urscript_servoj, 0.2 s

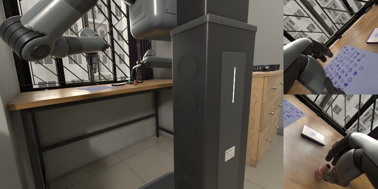R joints 11 30 -39 112 -8 -57 49, 577 -103 808, 31 5 -95, 94 14 31, 22, tips 17 28 124, 25 66 125, 6 66 124, -13 40 67. L joints 7 51 -27 129 10 -62 49, 556 199 895, 31 -3 -95, -94 11 -31, 80, tips 17 2 123, 28 -95 125, 6 -95 124, -13 -41 67. Torso joints 602. Base. Camera -351 365 854, 86 -48 -16, -49 -87 -5
servoj([0.1881, 0.5278, -0.6868, 1.9539, -0.1430, -1.0006, 0.8473]) # right
rq_move(197) # right
set_thumb([0.017, 0.028, 0.124]) # right
set_index([0.025, 0.066, 0.125]) # right
set_middle([0.006, 0.066, 0.124]) # right
set_ring([-0.013, 0.040, 0.067]) # right
servoj([0.1295, 0.8920, -0.4796, 2.2589, 0.1719, -1.0791, 0.8534]) # left
rq_move(42) # left
set_thumb([0.017, 0.002, 0.123]) # left
set_index([0.028, -0.095, 0.125]) # left
set_middle([0.006, -0.095, 0.124]) # left
set_ring([-0.013, -0.041, 0.067]) # left
set_torso([0.602])
set_base([0.000, 0.000, 0.0000])

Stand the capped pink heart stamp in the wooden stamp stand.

servoj([0.1755, 0.5196, -0.6933, 1.9360, -0.1642, -0.9785, 0.8559]) # right
rq_move(221) # right
set_thumb([0.017, 0.033, 0.124]) # right
set_index([0.024, 0.061, 0.125]) # right
set_middle([0.006, 0.061, 0.124]) # right
rq_move(41) # left
set_ring([-0.013, -0.041, 0.066]) # left
set_base([0.000, 0.000, -0.0001])
